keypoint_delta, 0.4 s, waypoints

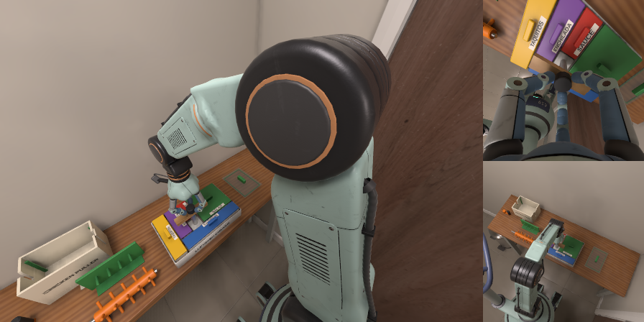R -173 486 331, 0 100 -1, 68 1 73, 31, tips 0 -24 147, 20 12 146, -21 10 146. Base. Head -45 40. Camera 635, 0 65 76, 100 0 0

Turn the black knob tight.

R500500500546499483454500517t500501500i501500500m500502501 B500500500
